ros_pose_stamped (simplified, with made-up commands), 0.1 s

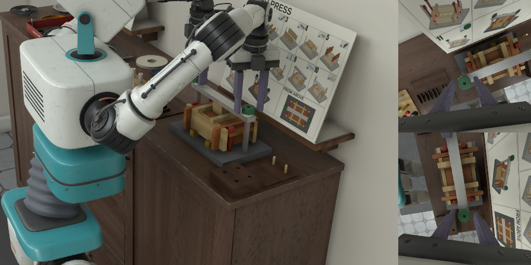R 466 -140 161, 0 0 -100, 98 -21 0, 52. L 442 94 161, 0 0 -100, -15 -99 0, 53. Base. Camera -438 -1458 913, 44 77 -46, 88 -48 5
right_pose: {position: {x: 0.4658, y: -0.1404, z: 0.1613}, orientation: {x: 0.778, y: 0.628, z: 0.000, w: 0.000}}
right_gripper: {position: 0.0523}
left_pose: {position: {x: 0.4422, y: 0.0940, z: 0.1613}, orientation: {x: 0.997, y: -0.073, z: 0.001, w: 0.000}}
left_gripper: {position: 0.0527}
base: {forward: 0.0000, left: 0.0000, turn_left: 0.000}

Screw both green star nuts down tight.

right_pose: {position: {x: 0.4655, y: -0.1408, z: 0.1618}, orientation: {x: 0.780, y: 0.625, z: 0.000, w: 0.002}}
right_gripper: {position: 0.0558}
left_pose: {position: {x: 0.4426, y: 0.0941, z: 0.1612}, orientation: {x: 0.997, y: -0.076, z: 0.001, w: 0.000}}
base: {forward: -0.0002, left: 0.0001, turn_left: 0.000}
